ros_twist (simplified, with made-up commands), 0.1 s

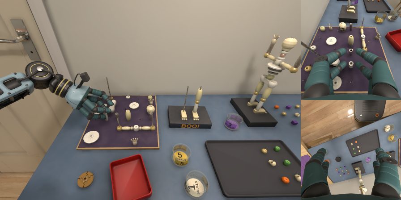R 381 -280 298, 0 0 -100, 0 100 0, 112, tips 19 -66 131, 19 66 131, -19 66 131, -19 -66 131. L 449 312 59, 27 -74 -61, -94 -34 0, 21, tips 19 18 131, 19 -19 131, -19 -19 131, -19 19 131. Base. Head 20 37. Camera 134 30 402, 75 27 -61, 34 -94 0

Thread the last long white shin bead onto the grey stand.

right_twist: {linear: {x: 0.000, y: 0.000, z: 0.000}, angular: {x: 0.00, y: 0.00, z: 0.00}}
right_gripper: {position: 0.112}
right_thumb: {thumb_x: 0.000, thumb_y: 0.000, thumb_z: 0.000}
right_index: {index_x: 0.000, index_y: 0.000, index_z: 0.000}
right_middle: {middle_x: 0.000, middle_y: 0.000, middle_z: 0.000}
right_ring: {ring_x: 0.000, ring_y: 0.000, ring_z: 0.000}
left_twist: {linear: {x: 0.000, y: 0.000, z: 0.000}, angular: {x: 0.00, y: 0.00, z: 0.00}}
left_gripper: {position: 0.014}
left_thumb: {thumb_x: 0.000, thumb_y: -0.057, thumb_z: -0.001}
left_index: {index_x: 0.000, index_y: 0.049, index_z: -0.001}
left_middle: {middle_x: 0.000, middle_y: 0.039, middle_z: 0.000}
left_ring: {ring_x: 0.000, ring_y: -0.039, ring_z: 0.000}
cmd_vel: {linear: {x: 0.000, y: 0.000}, angular: {z: 0.00}}
head: {pan: 0.00, tilt: 0.00}
